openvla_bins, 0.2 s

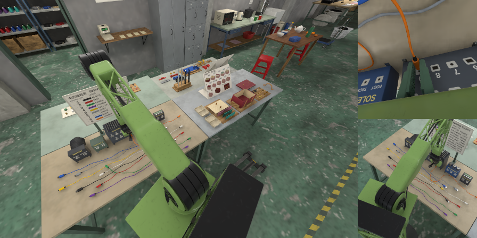R -437 145 1225, -19 40 89, -83 43 -37, 12. Base. Camera 1062, 0 -66 -75

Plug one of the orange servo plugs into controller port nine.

128 127 128 128 128 128 0 128 128 128
